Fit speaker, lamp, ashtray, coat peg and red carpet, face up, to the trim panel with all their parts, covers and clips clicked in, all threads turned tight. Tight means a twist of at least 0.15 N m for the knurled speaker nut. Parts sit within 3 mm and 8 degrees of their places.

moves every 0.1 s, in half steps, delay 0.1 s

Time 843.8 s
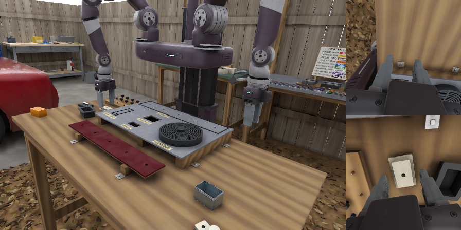C520 R419593526500600500442500419059e411467523 L572573432500600500427500432038e567446439

R499516502
R499522502
R499522502500502500500
R499514502
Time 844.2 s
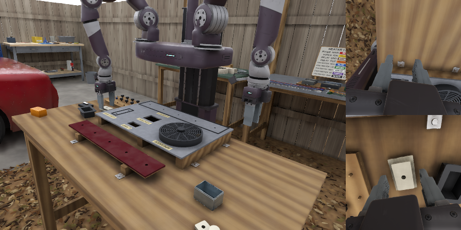C520 R419597526500600500442500419059e410471523 L572573432500600500427500432038e567446439

hold
hold
R500498500500500500460
R500498500500500500460
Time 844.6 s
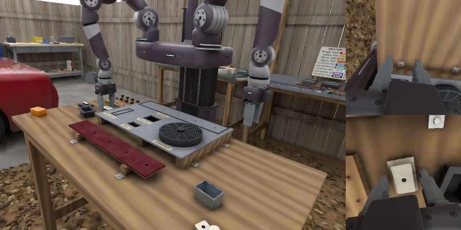C520 R419598526500600500441500419050e410472523 L572573432500600500427500432038e567446439

R500498500500500500460
R499500502500500500490
R499496502500500500490
R499476502500500500490
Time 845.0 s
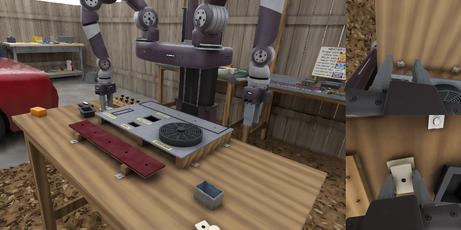C520 R419598526500600500441500419033e410471523 L572573432500600500427500432038e567446439

R501452496
R503434477
R504428452
R507442423500502500500
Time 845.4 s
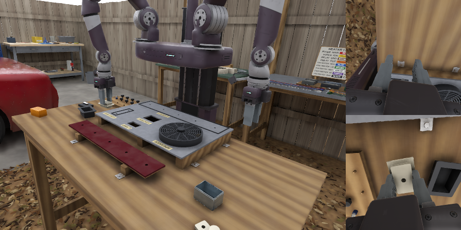C520 R419585521500600500441500419033e415458519 L572573432500600500427500432038e567446439

R509462402
R508482393499502497500e544482427
R506490393499504497500
R506496393
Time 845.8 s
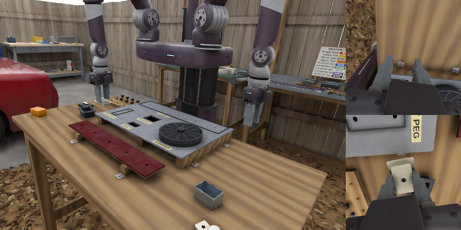C520 R421580499500600500439500420033e425453504 L573573432500600500427500432038e567446439

R507498395499502502500
R510498394499502502500
R513496391498504499500
R523496393498504499500
